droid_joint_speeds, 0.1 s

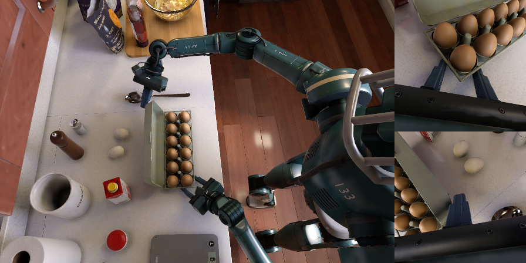R joints 74 53 -73 56 -59 67 -67, 620 -349 97, 35 61 -71, 86 -51 0, 0. L joints 28 18 -53 109 -159 57 17, 470 -60 16, 57 -59 -58, -72 -69 0, 48. Torso joints 444. Camera 460 164 954, -3 -41 -91, -100 7 0

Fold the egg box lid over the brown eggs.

[0.09, 0.44, -0.10, 0.68, 0.06, -0.02, 0.26, 1.00, 0.00, 0.00, 0.00, -0.01, 0.00, -0.01, 0.00, 0.58, 0.004]
